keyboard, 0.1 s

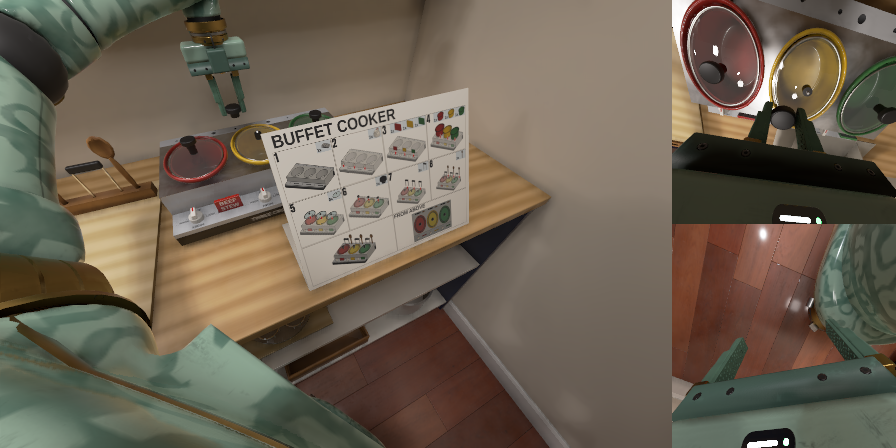R 277 901 -245, -13 97 -22, -87 0 49, 110. L -232 245 547, 2 100 -7, 90 1 43, 31. Base. Head 30 50. Camera 1308, 0 77 64, 100 0 0

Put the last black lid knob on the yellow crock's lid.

L> d7 f8 w8 x31
